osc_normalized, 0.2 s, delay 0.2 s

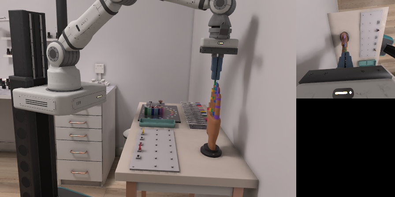R 741 -43 258, -1 0 -100, -93 -36 1, 2. Base. Camera 872 -884 361, -39 89 -22, 91 41 3

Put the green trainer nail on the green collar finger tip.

[-0.002, 0.000, -0.050, 0.000, 0.000, 0.000, 1.00, 0.000, 0.000, 0.000]
